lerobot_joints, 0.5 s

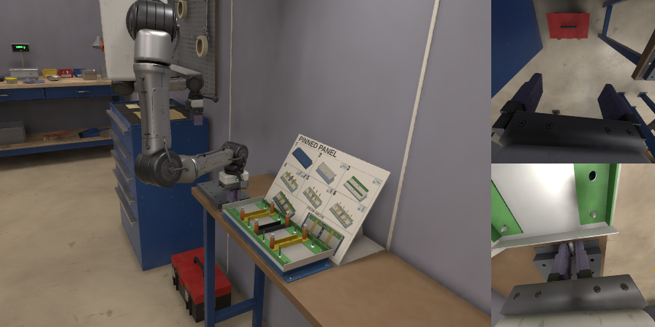R joints -6 13 -33 101 8 -89 112, 297 -124 49, 0 0 -100, -98 -21 0, 12. L joints -27 45 7 126 43 -94 20, 264 410 210, 0 0 -100, 0 -100 0, 94. Torso joints 632. Base. Camera -41 -1246 625, 30 89 -35, 95 -31 3
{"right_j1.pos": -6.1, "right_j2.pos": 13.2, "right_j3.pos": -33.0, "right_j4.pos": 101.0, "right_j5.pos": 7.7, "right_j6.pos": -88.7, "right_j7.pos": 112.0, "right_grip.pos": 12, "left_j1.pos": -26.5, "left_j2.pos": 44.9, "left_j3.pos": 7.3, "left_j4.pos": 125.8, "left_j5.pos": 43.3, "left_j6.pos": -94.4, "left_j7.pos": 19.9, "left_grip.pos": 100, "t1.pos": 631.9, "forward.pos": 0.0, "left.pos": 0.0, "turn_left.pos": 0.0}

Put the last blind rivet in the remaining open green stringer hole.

{"right_j1.pos": 0.3, "right_j2.pos": 12.6, "right_j3.pos": -40.0, "right_j4.pos": 98.8, "right_j5.pos": 9.7, "right_j6.pos": -91.0, "right_j7.pos": 102.2, "right_grip.pos": 0, "left_j1.pos": -26.5, "left_j2.pos": 44.8, "left_j3.pos": 7.3, "left_j4.pos": 125.7, "left_j5.pos": 43.2, "left_j6.pos": -94.3, "left_j7.pos": 19.9, "left_grip.pos": 100, "t1.pos": 632.5, "forward.pos": 0.0, "left.pos": -0.2, "turn_left.pos": 0.0}
